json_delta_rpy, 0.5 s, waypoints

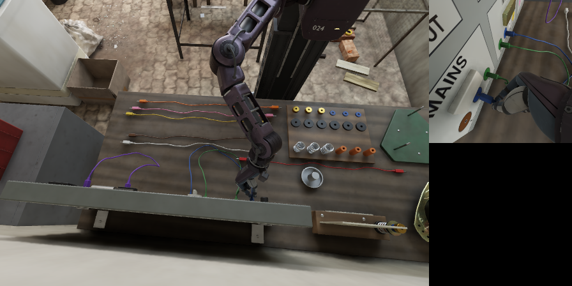R 662 -217 64, 57 41 -71, 1 -87 -50, 0, tips 12 31 105, 13 46 106, 6 37 62, -8 34 56, -18 33 50. Base. Camera 752 -312 739, -36 -6 -93, -9 100 -3

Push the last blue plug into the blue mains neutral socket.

{"arm": {"position": {"x": 9.4, "y": 0.3, "z": 2.6}, "thumb": {"thumb_x": 1.1, "thumb_y": 11.2, "thumb_z": -3.9}, "index": {"index_x": 2.0, "index_y": -12.3, "index_z": -4.0}, "middle": {"middle_x": 0.0, "middle_y": 0.1, "middle_z": -4.6}, "ring": {"ring_x": 0.0, "ring_y": 0.0, "ring_z": -3.3}, "little": {"little_x": 0.8, "little_y": 0.0, "little_z": -3.4}}, "base": {"forward": 0.0, "left": -0.1, "turn_left": 0.0}}
